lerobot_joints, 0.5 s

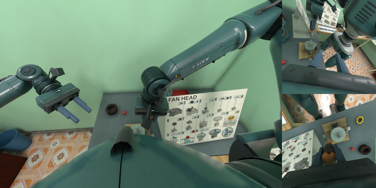R joints 117 24 -118 131 -80 62 107, 289 -72 1002, -1 1 -100, 15 99 1, 33. L joints 56 63 -57 109 138 -91 -67, 308 175 1073, -55 -69 -48, -83 50 24, 42. Torso joints 446. Base. Head -8 48. Camera 107 -11 1372, 66 -9 -74, -14 -99 0
{"right_j1.pos": 117.2, "right_j2.pos": 24.5, "right_j3.pos": -117.7, "right_j4.pos": 131.4, "right_j5.pos": -79.7, "right_j6.pos": 62.0, "right_j7.pos": 107.1, "right_grip.pos": 30, "left_j1.pos": 55.5, "left_j2.pos": 63.1, "left_j3.pos": -56.7, "left_j4.pos": 109.1, "left_j5.pos": 138.0, "left_j6.pos": -91.3, "left_j7.pos": -67.3, "left_grip.pos": 38, "t1.pos": 446.0, "forward.pos": 0.0, "left.pos": 0.0, "turn_left.pos": 0.0, "pan.pos": -8.1, "tilt.pos": 47.9}

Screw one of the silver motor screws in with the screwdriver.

{"right_j1.pos": 117.7, "right_j2.pos": 24.1, "right_j3.pos": -118.7, "right_j4.pos": 131.6, "right_j5.pos": -80.2, "right_j6.pos": 60.8, "right_j7.pos": 125.4, "right_grip.pos": 0, "left_j1.pos": 55.5, "left_j2.pos": 63.0, "left_j3.pos": -56.7, "left_j4.pos": 109.1, "left_j5.pos": 138.0, "left_j6.pos": -91.3, "left_j7.pos": -67.2, "left_grip.pos": 38, "t1.pos": 445.7, "forward.pos": -0.1, "left.pos": 0.0, "turn_left.pos": 0.0, "pan.pos": -8.1, "tilt.pos": 47.9}
